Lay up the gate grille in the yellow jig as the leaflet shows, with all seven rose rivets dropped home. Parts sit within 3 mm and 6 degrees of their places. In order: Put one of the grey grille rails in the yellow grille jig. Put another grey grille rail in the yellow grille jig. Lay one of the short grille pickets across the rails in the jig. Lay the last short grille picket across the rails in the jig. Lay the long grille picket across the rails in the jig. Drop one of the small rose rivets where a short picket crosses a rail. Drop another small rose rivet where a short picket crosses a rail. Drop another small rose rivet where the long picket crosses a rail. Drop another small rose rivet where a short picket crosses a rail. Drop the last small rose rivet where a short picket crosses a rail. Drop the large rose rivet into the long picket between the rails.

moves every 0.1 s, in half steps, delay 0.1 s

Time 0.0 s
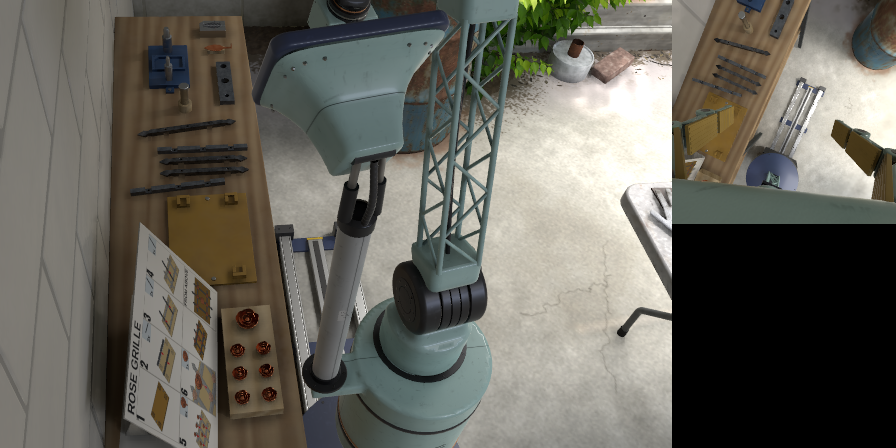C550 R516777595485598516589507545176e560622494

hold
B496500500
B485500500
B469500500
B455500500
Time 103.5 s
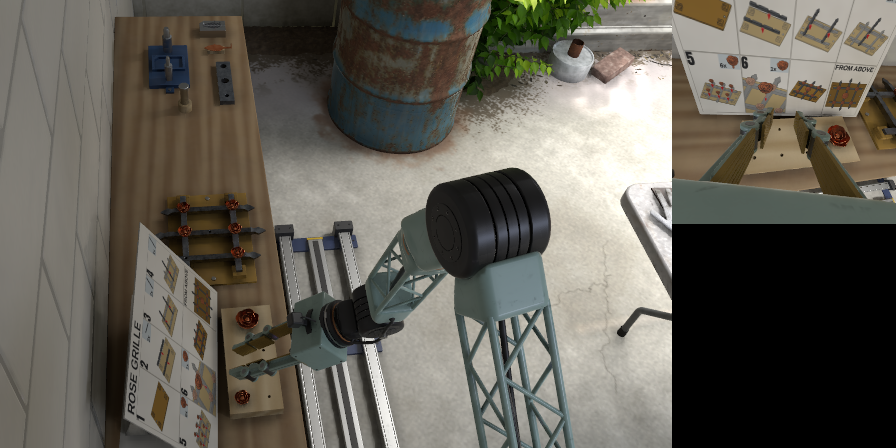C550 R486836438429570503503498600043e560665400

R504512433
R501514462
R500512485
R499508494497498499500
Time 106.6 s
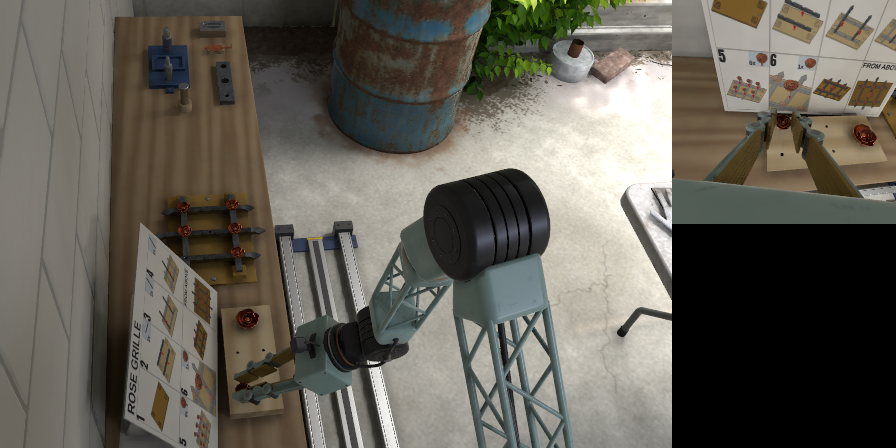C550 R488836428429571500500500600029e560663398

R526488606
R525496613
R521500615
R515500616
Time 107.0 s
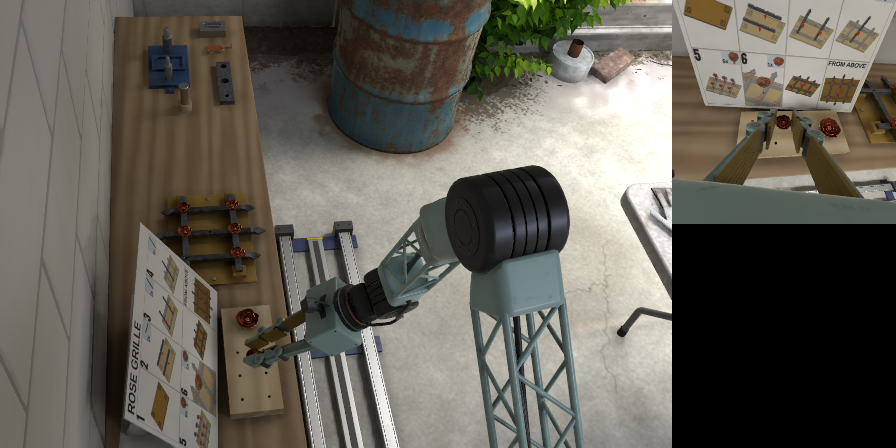C550 R492833448430571498499501600029e567665403

R508498616
R500498616
R488498614
R475500613
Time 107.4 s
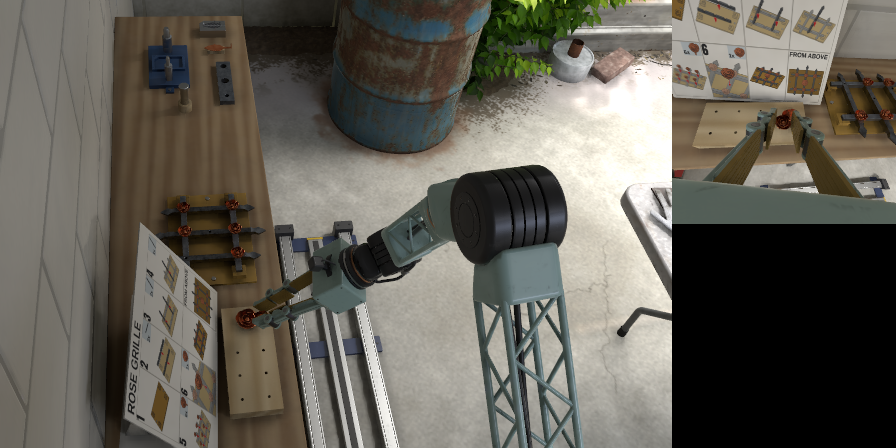C550 R494833471430571497498502600029e571674412

R458500605
R443500594
R425498580
R414498568
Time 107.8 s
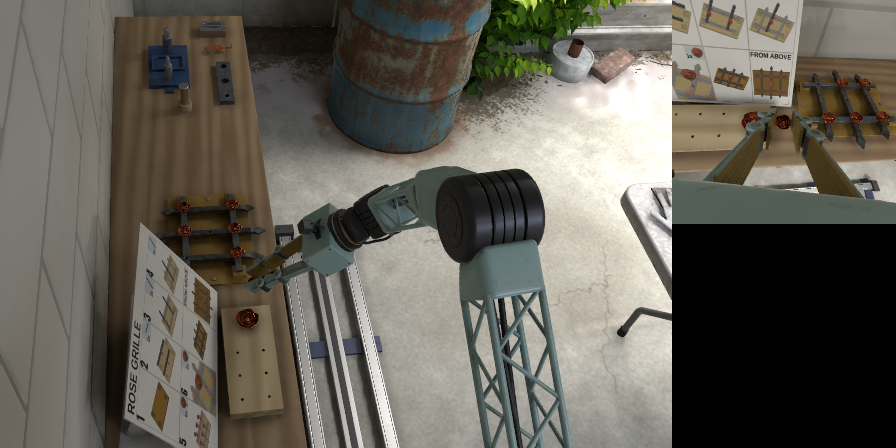C550 R487833493430572497498502600029e568685420

R402498555
R392498547
R388500544
R389502541
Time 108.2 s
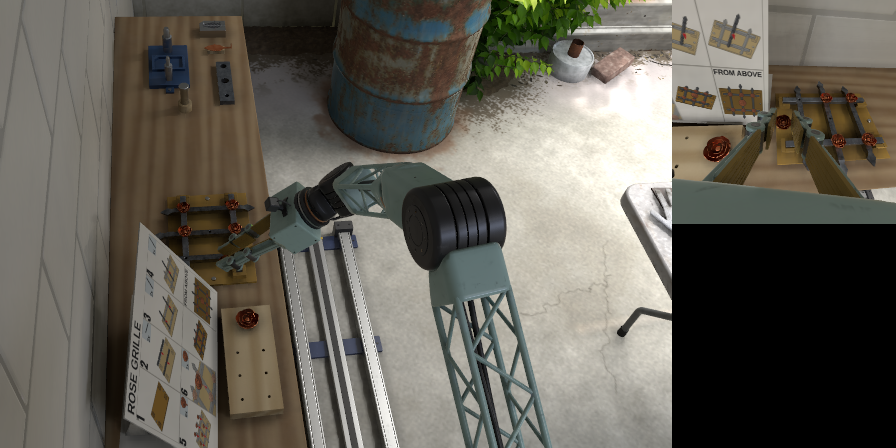C550 R469833505430572498498502600029e557695423

R404506535
R424512526
R454516515
R478516505
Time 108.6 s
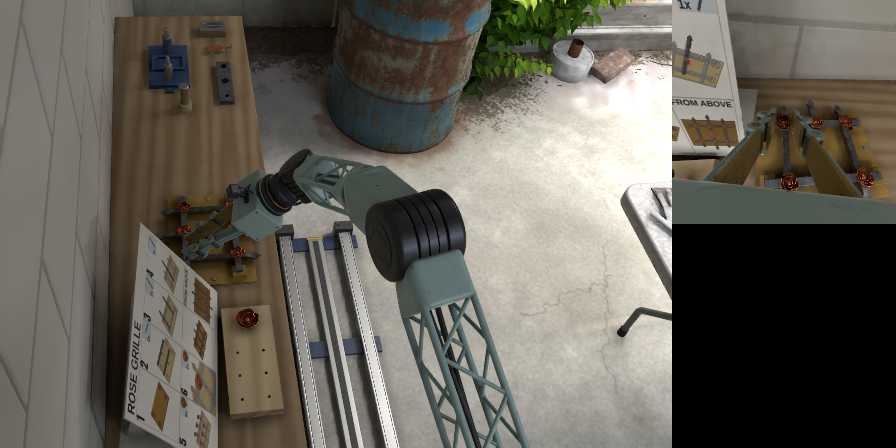C550 R450835513431572498499501600029e547706425

R493512499
R498508496
hold
hold
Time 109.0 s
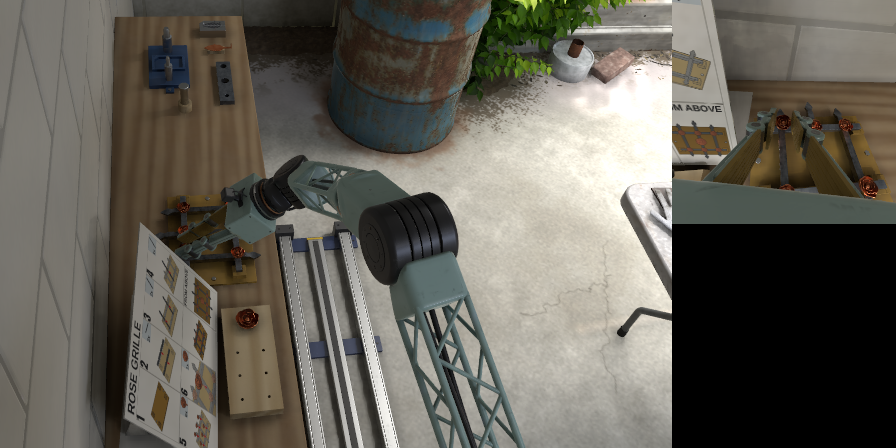C550 R447837513429571500500500600029e545708426

R498500501
hold
hold
hold
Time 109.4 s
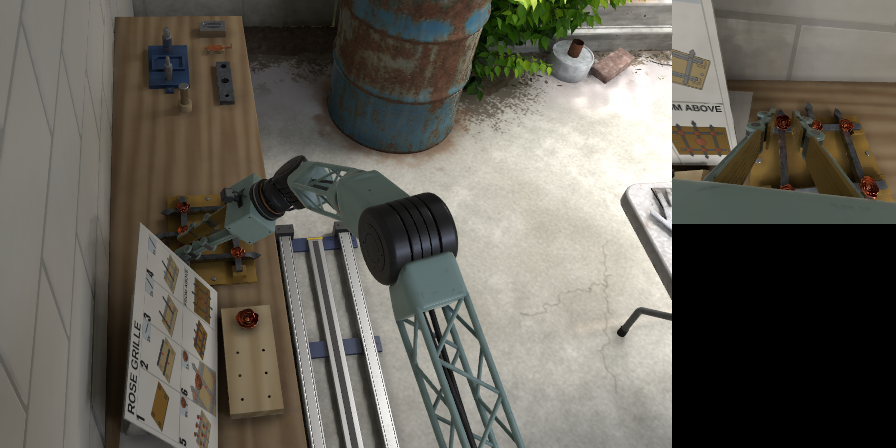C550 R447837513429571500500500600029e545708426

R502502499
R502504499
R500508500
R500510500
R500516500
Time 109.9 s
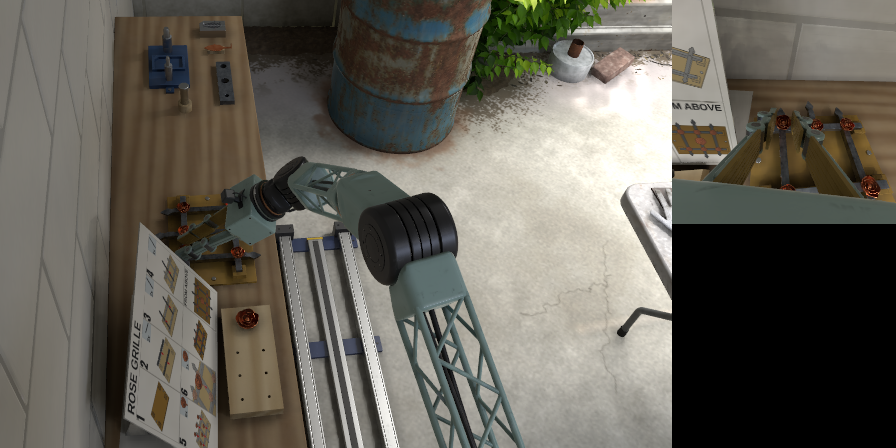C550 R447838513429571500500500600029e545708426

R500518500
R498520501
R500516500
R500510500
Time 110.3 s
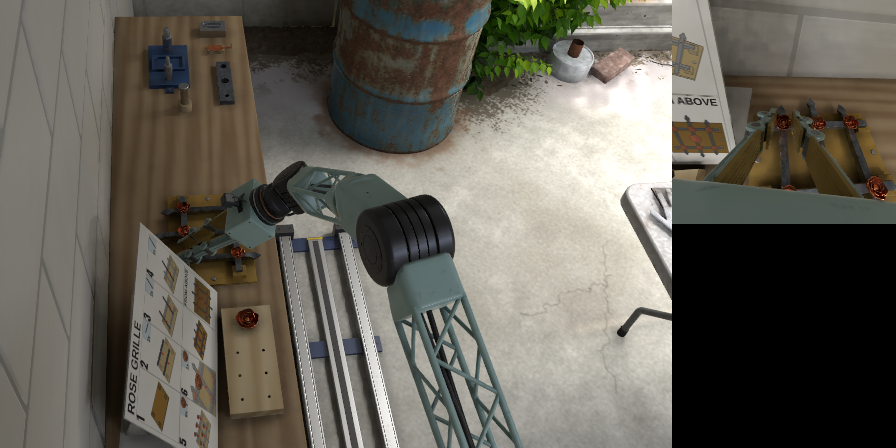C550 R447842513429571500500500600029e545711427

hold
hold
hold
R500500500500500500514
hold
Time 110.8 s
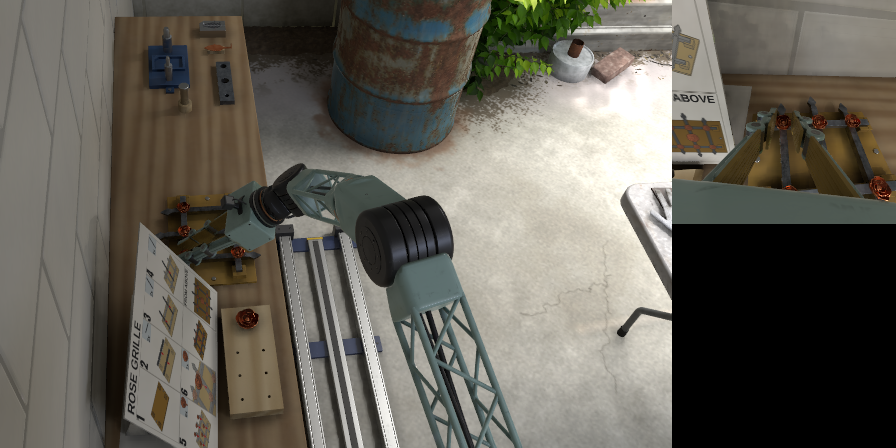C550 R447843513429571500500500600029e545711427

hold
hold
hold
hold
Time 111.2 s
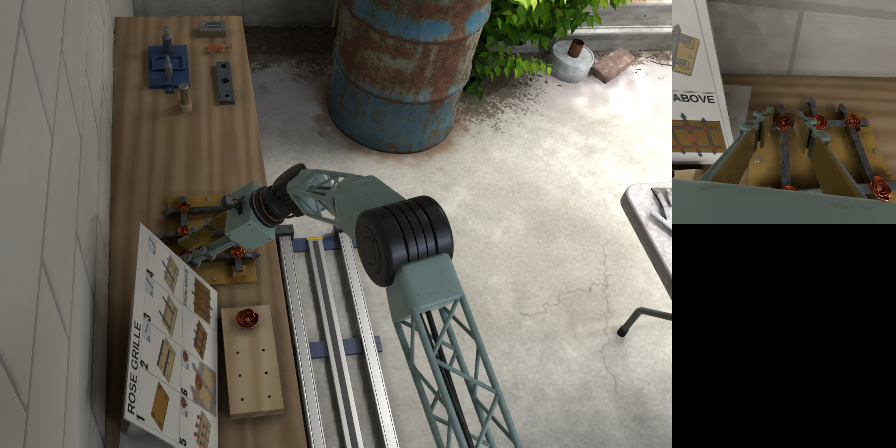C550 R447843513429571500500500600043e545711427

R500492500
R500478500
R509466496
R523468492498502501500
R542476486495510504503
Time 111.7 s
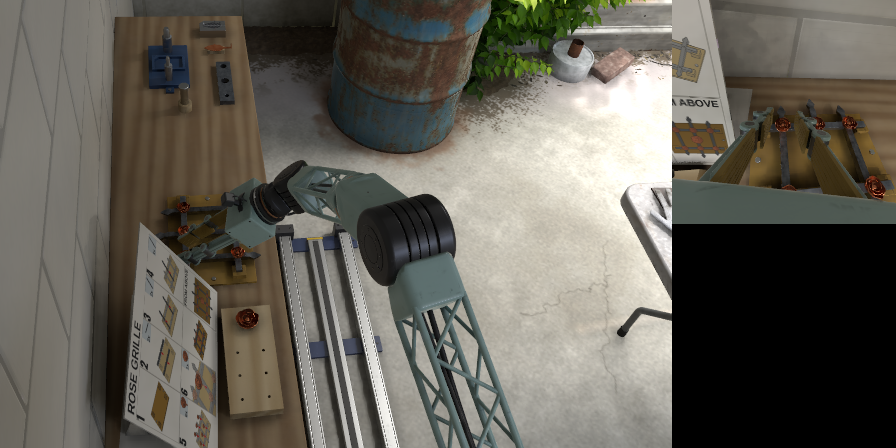C550 R448839513429571500500500600043e545709426

R563488479490518513500
R572492476490526517506
R574498475493530518500
R568498471496534515504
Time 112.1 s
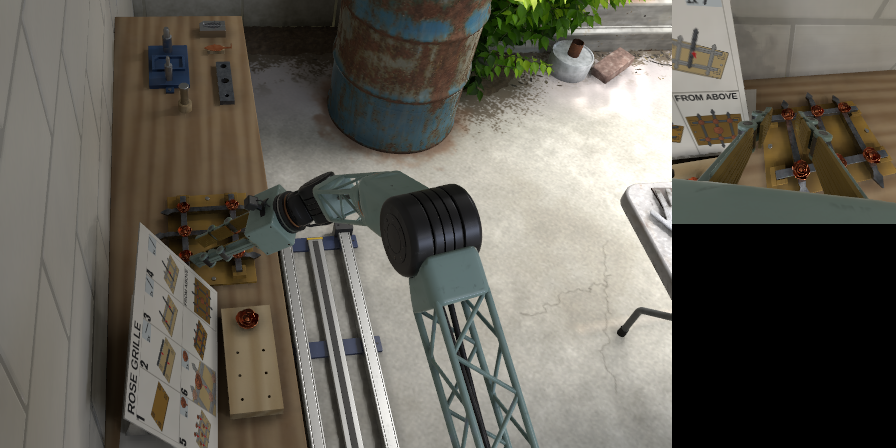C550 R459836510424565506513505599049e553699424

R568500466497536508500
R565500455496536502504
R561502443498536496500
R550502433501532491504
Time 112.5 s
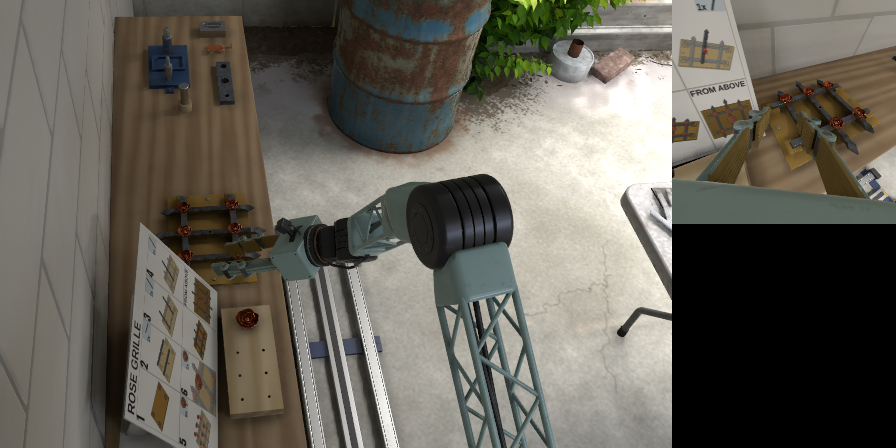C550 R474835503423559526537509592057e560687419

R537502423500530485500
R526502419499528483500
R520506409499522483500
R517508408499516483500
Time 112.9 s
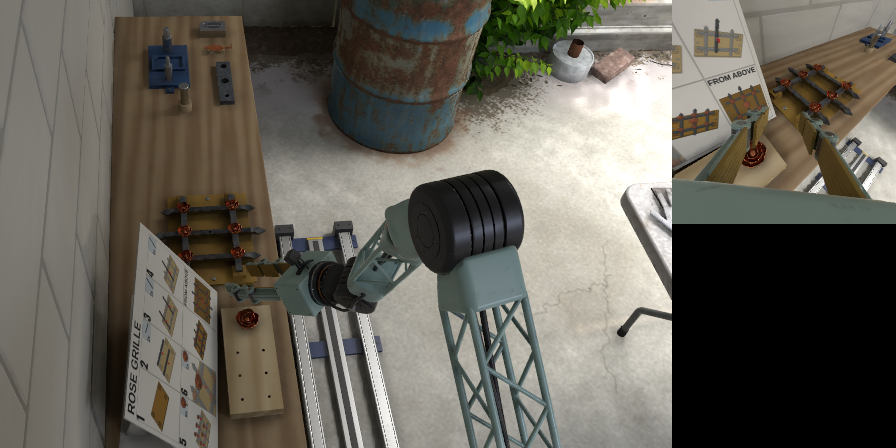C550 R483836488435563543558504581061e556675408

R510512426
R503514455497504493500
R498516481497500497500
R494508492
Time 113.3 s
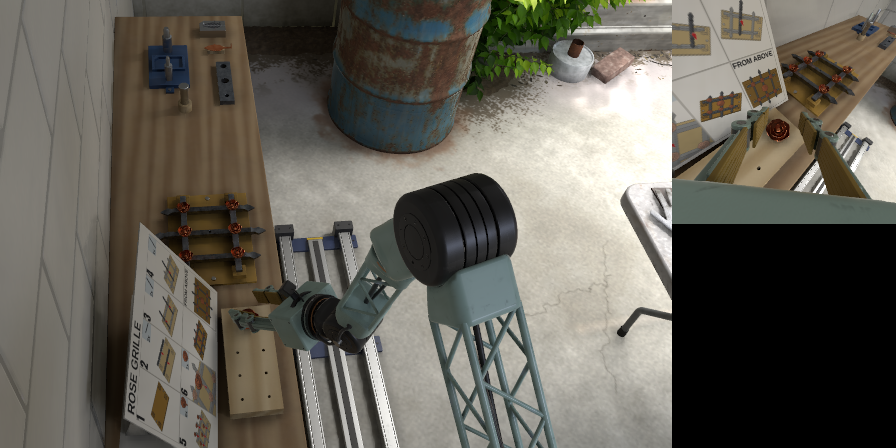C550 R487838474444567548565500576061e551669400

R497502497
R499502498
R499500498
hold
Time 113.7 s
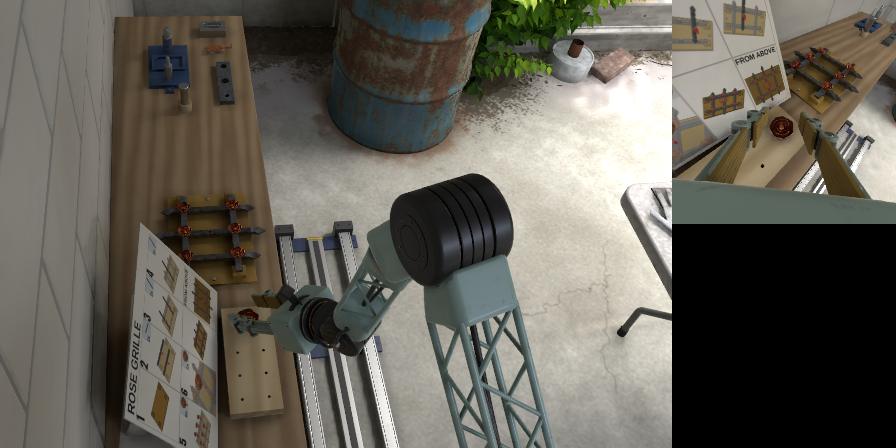C550 R486839472443567548564500577061e550669400

hold
hold
R499514498
R498528496
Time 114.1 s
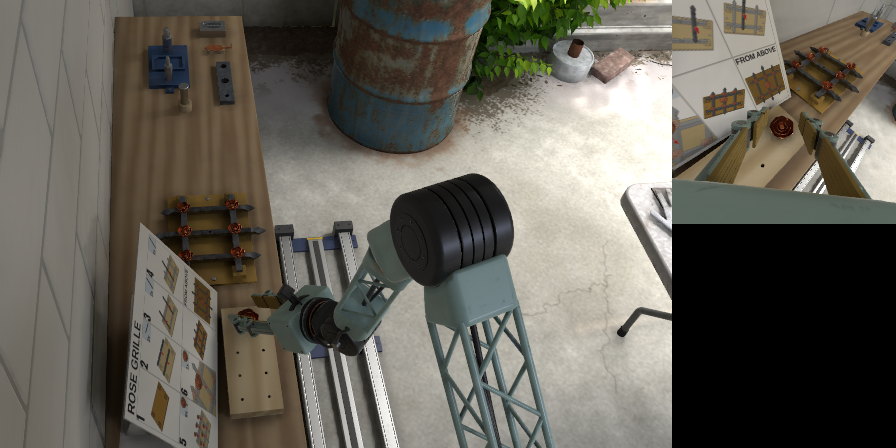C550 R486839472443568547564500577061e550669400

R499532498
R500522500
R500510500
R500506500
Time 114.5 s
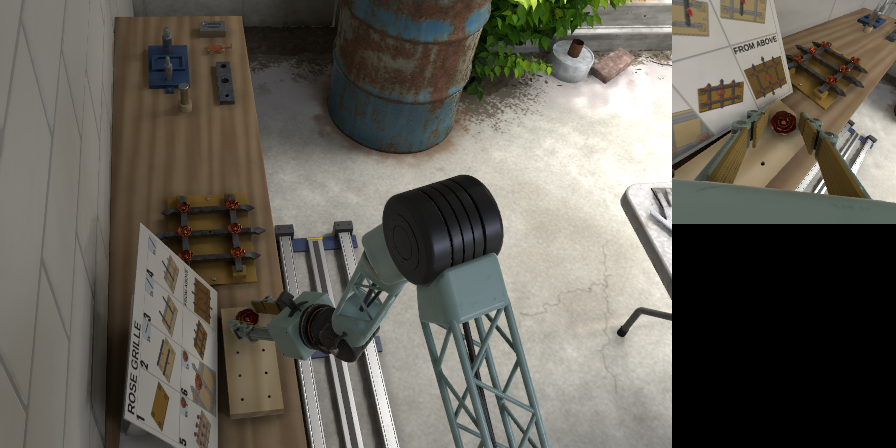C550 R486844472443568547564500577061e548673403

hold
R500502500500500500460
R500500500500500500490
R500500500500500500490
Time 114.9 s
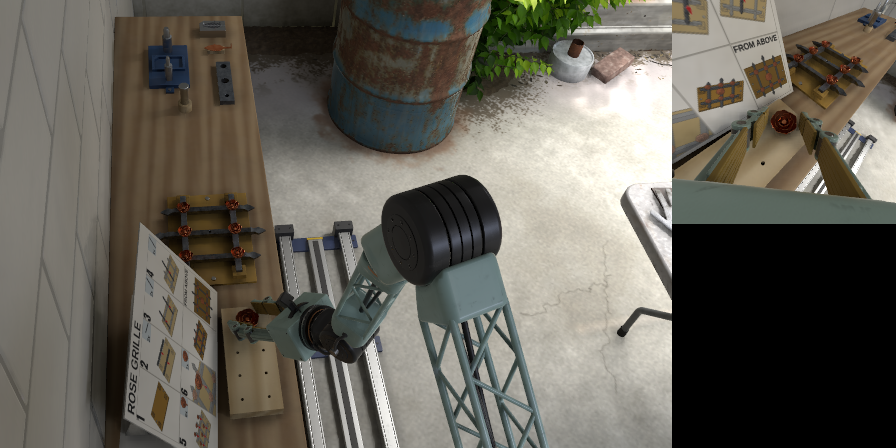C550 R486844472443567547564500577060e548674403

R500502500499500498460
R500502500499500498460
R500502500500500500490
R500502500500500500490
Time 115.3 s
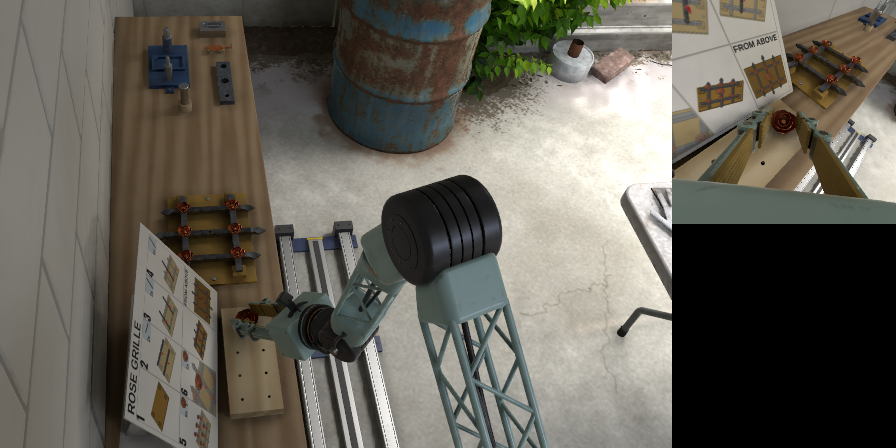C550 R486844472444568547564500577047e548673403

R500502500500500500490
hold
hold
hold
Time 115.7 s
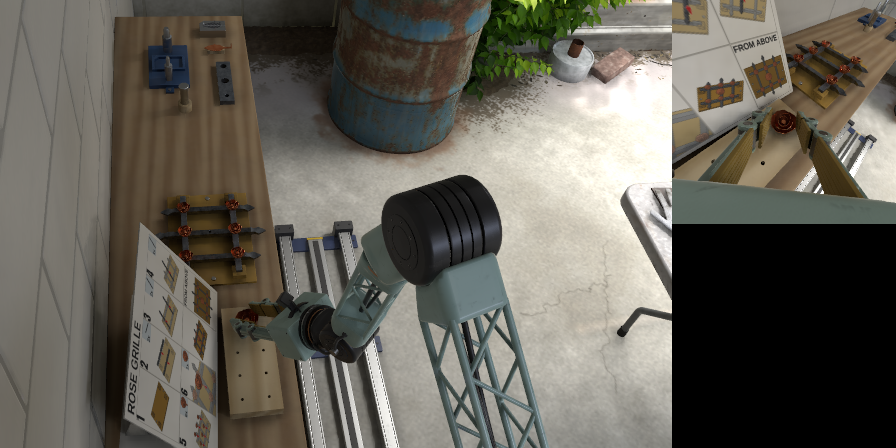C550 R486844472443567547564500577047e548674403

hold
R500486500
R498470501
R497454508
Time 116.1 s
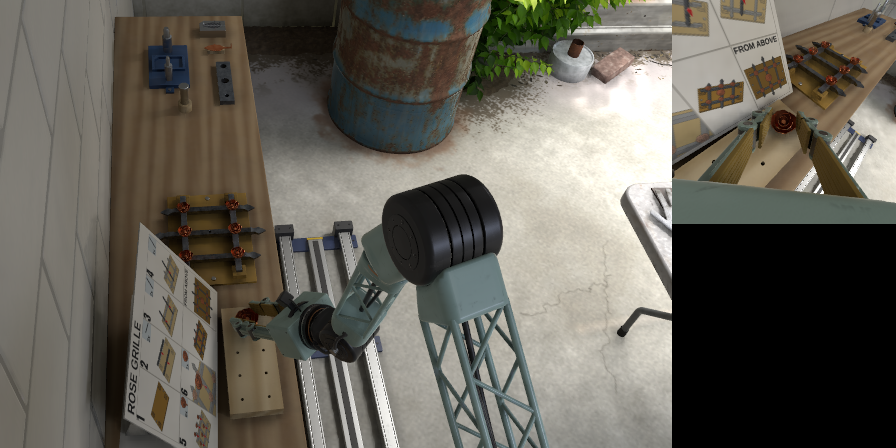C550 R486843472443567547564500577047e548673402

R490450522
R478458551
R466472578
R459488598
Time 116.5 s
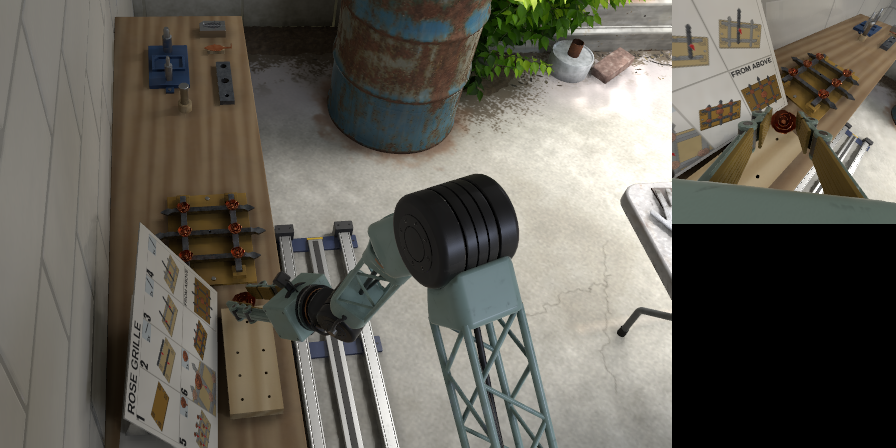C550 R483834479444568547564500577047e551667398

R457494603
R454498605
R454498605
R454498605
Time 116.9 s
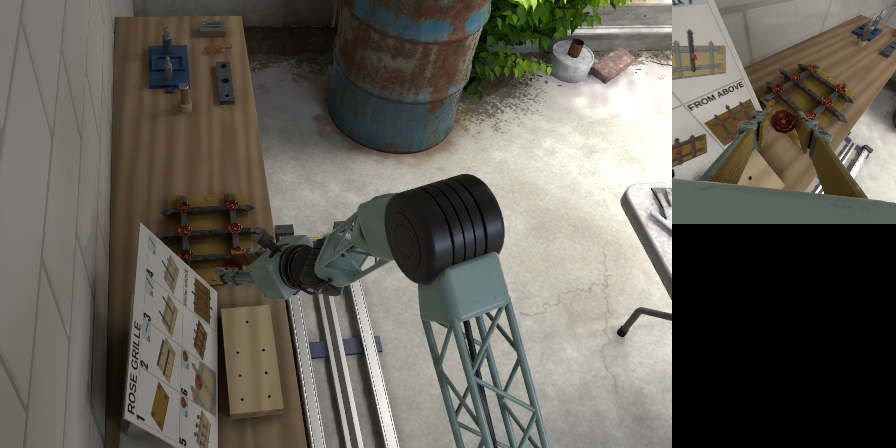C550 R473833500444569546563501577047e549674404

R454498605
R454500605
R455502602
R459506587
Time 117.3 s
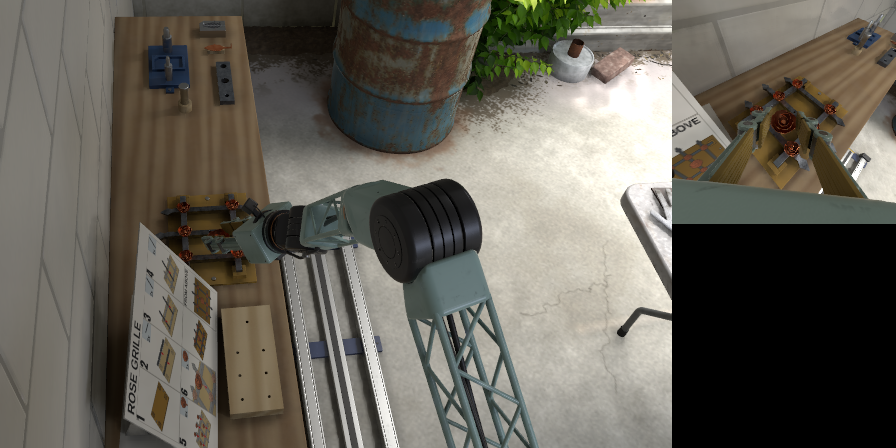C550 R464833521444569546564500577047e546685411

R468510568
R482512538
R492516517
R497512503
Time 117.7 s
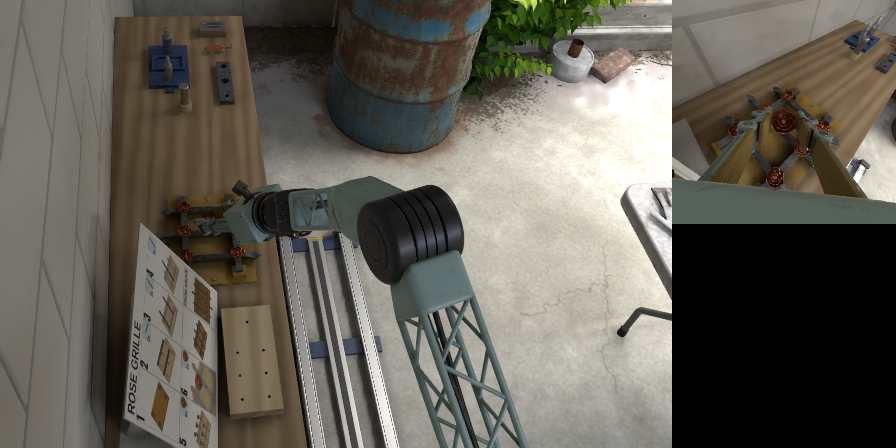C550 R459836533444569546564500577047e543695417

R498508501
R499504498
hold
hold
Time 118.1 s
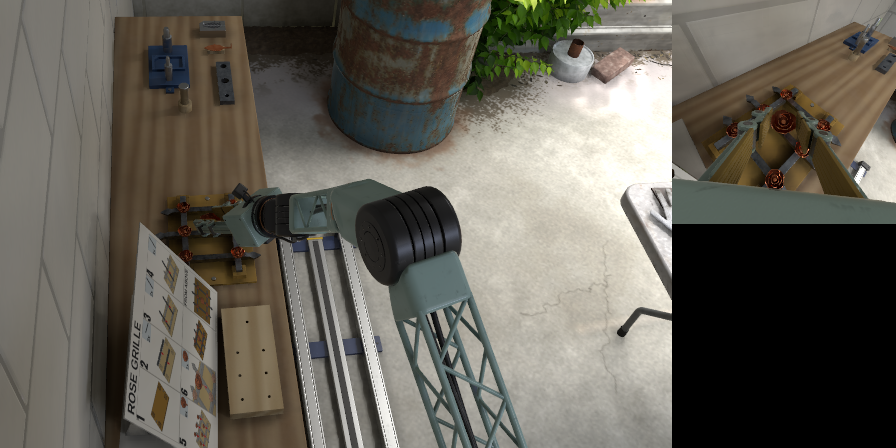C550 R459837533444568547564500577047e543696418

hold
R499502498
R499506498
R499508498
R500510500
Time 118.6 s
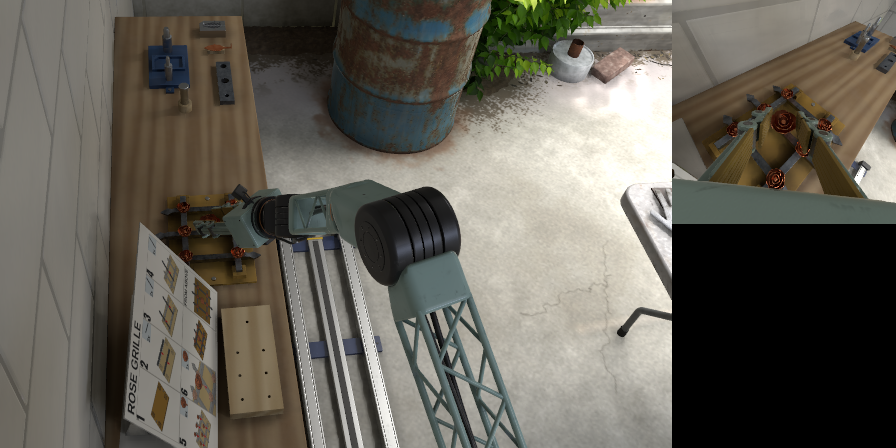C550 R459838533444568547564500577047e542697418

R502514499
R502520499
R500522500
R500520500
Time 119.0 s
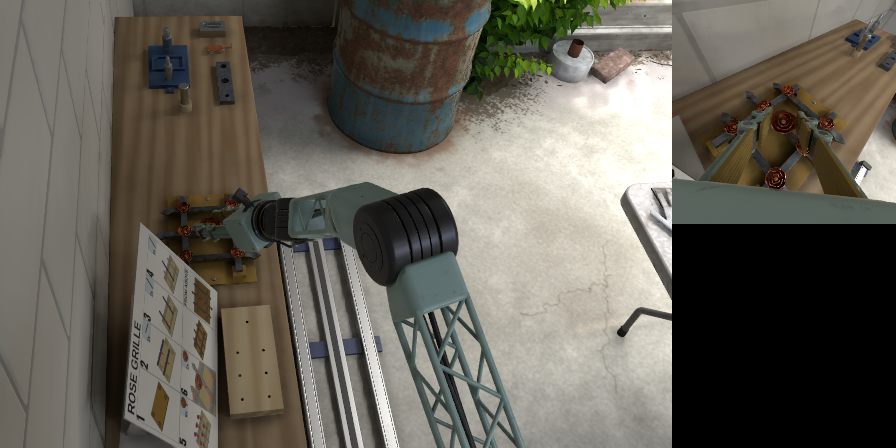C550 R459841533444568547564500577047e542698419

hold
R500502500
hold
hold
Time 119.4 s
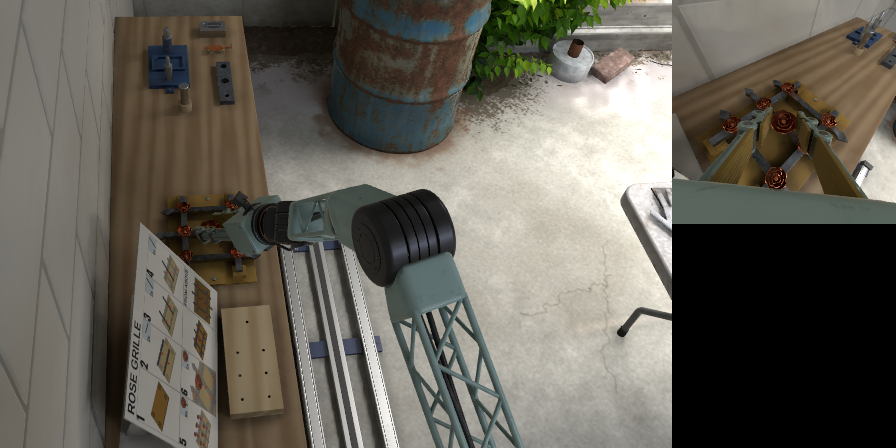C550 R459843533444568547564500577047e542700420

R500500500500500500514
hold
hold
hold
hold
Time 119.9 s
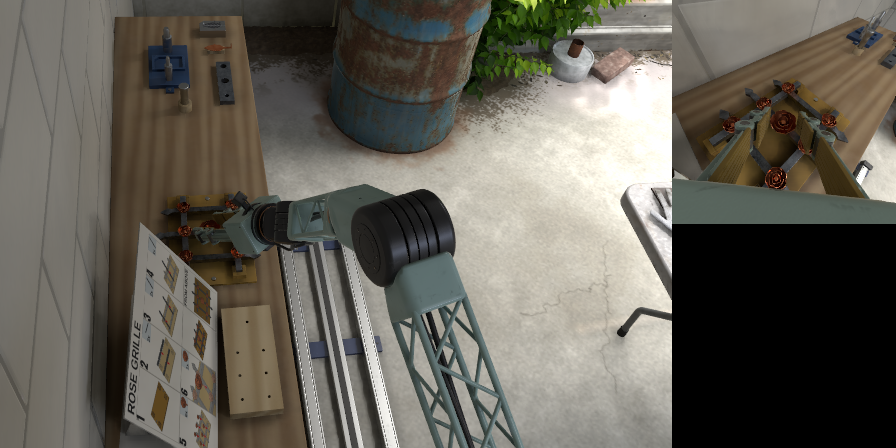C550 R459843533444568547564500577060e542700420

hold
R500498500
R500482500
R503462497
R514436487
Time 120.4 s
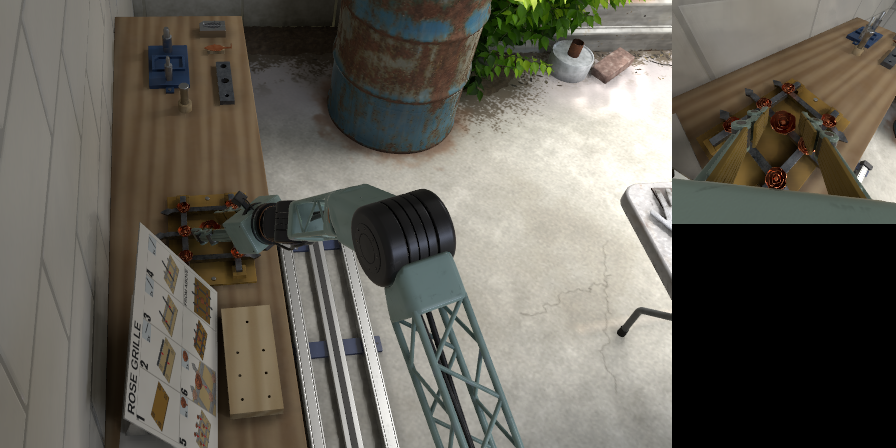C550 R459842533444568547564500577061e542699420

R528422475
R546414461
R560420448
R569428442
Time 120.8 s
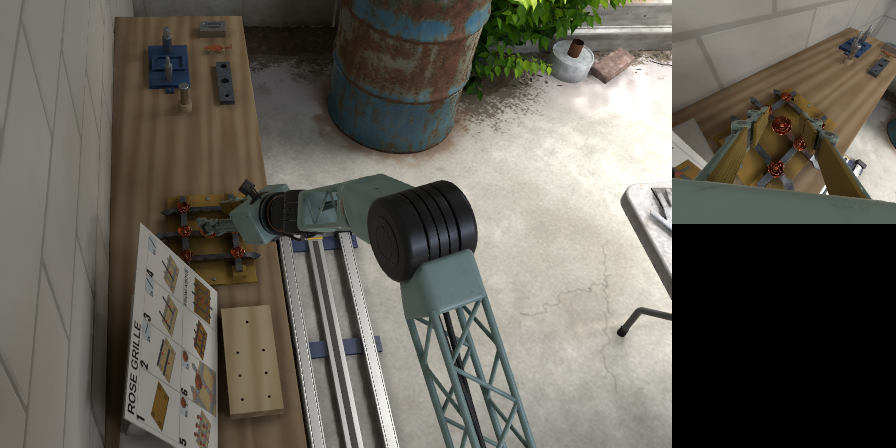C550 R464827528444567548564499576061e547686413

R566432441
R553448451
R536466467
R521484482
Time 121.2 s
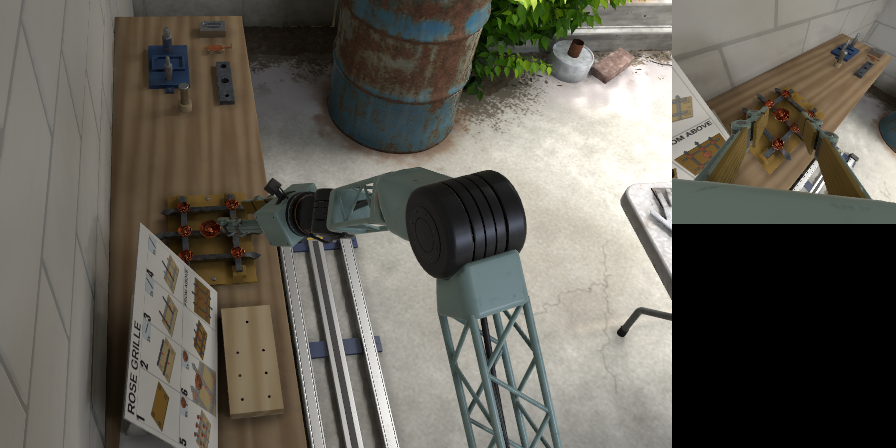C550 R477813518444567549565499576061e556670403

R509494490
hold
hold
hold
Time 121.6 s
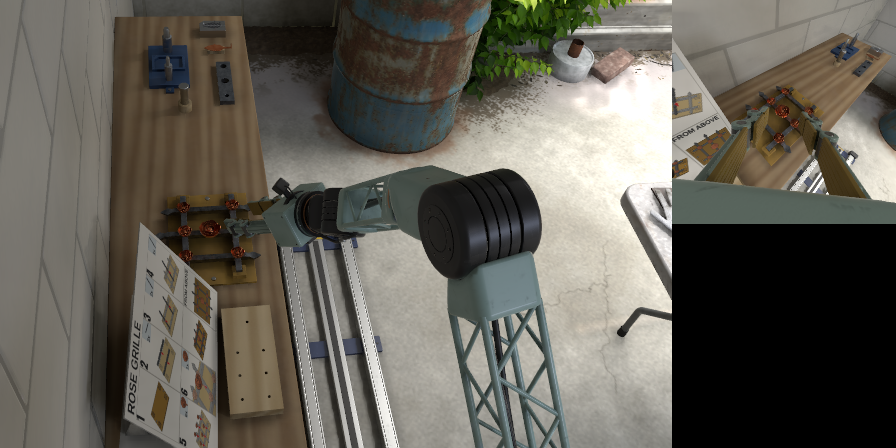C550 R480811515444567548564500577061e558667401

hold
hold
hold
hold
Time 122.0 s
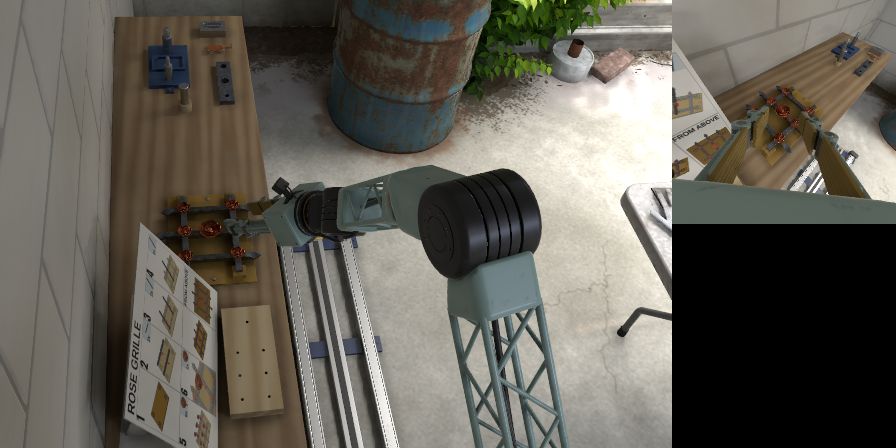C550 R480811515444568547564500577061e558667401

hold
hold
hold
hold
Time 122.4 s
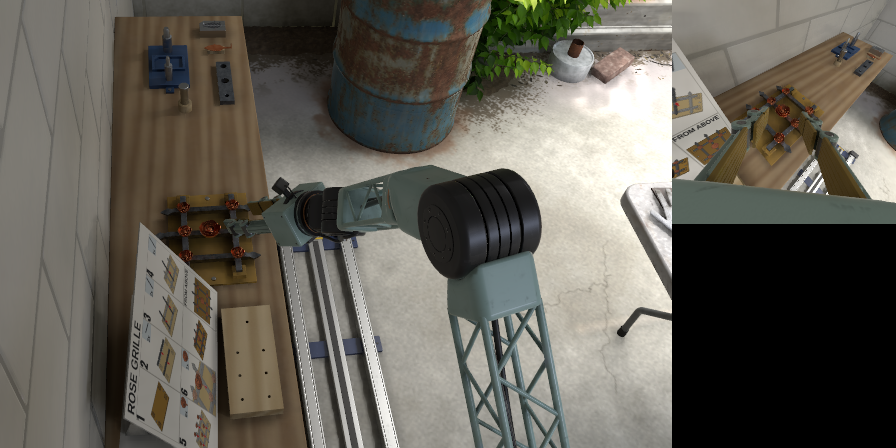C550 R480811515444568547564500577061e558667401

hold
hold
hold
hold
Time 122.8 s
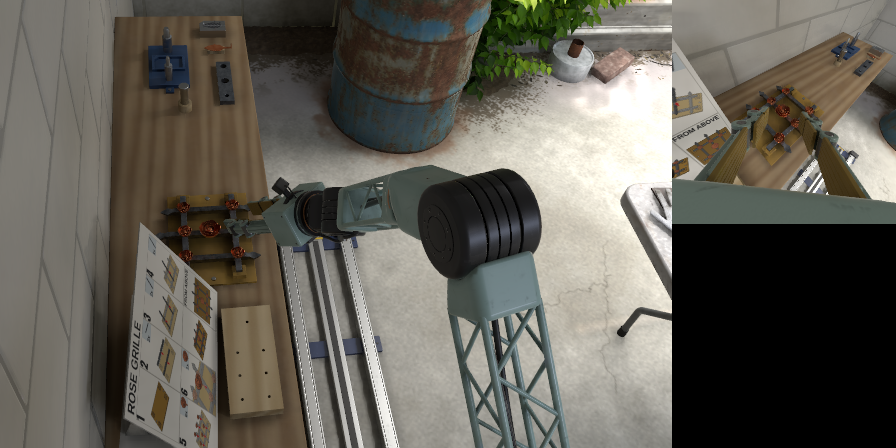C550 R480811515444568547564500577061e558667401

done
